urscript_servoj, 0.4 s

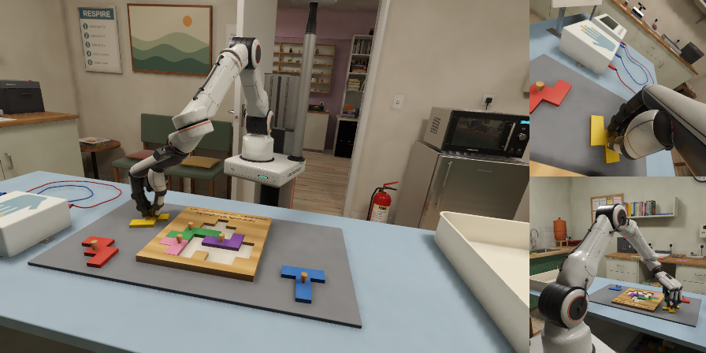R joints -13 37 88 -63 76 94, 679 12 41, -1 0 -100, 16 -99 0, 5, tips 21 53 178, 34 79 179, 10 77 179, -14 57 93, -30 55 84. Torso joints 459. Base. Camera 1149 615 404, -84 -43 -32, -48 88 7
servoj([-0.2324, 0.6542, 1.5424, -1.0923, 1.3330, 1.6413])
rq_move(246)
set_thumb([0.021, 0.053, 0.178])
set_index([0.034, 0.079, 0.179])
set_middle([0.010, 0.077, 0.179])
set_ring([-0.014, 0.057, 0.093])
set_little([-0.030, 0.055, 0.084])
set_torso([0.459])
set_base([0.000, 0.000, 0.0000])

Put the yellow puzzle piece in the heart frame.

servoj([-0.2333, 0.6421, 1.5399, -1.0922, 1.3476, 1.6256])
rq_move(255)
set_thumb([0.022, 0.060, 0.176])
set_index([0.033, 0.073, 0.177])
set_middle([0.009, 0.076, 0.178])
set_ring([-0.014, 0.057, 0.089])
set_little([-0.029, 0.055, 0.080])
